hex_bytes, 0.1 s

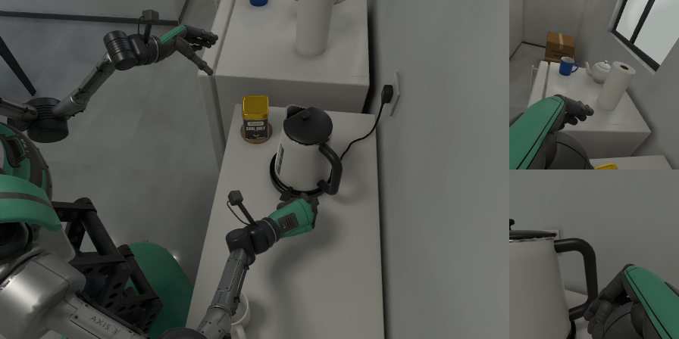R 87 818 453, 29 62 73, 90 -45 2, 0, tips 21 44 80, 17 47 124, 6 43 74, -10 40 66, -22 38 60. L -132 621 749, 82 58 -2, -3 1 -100, 96, tips 15 13 123, 21 -106 124, 4 -106 125, -13 -107 122, -27 -101 104. Camera 927, -3 84 55, 100 4 0

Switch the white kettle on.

8407608427E67C9766FFF800800800800800800800800800800800800800800800800800800800800800000800800800800800800800800800800800800800800800
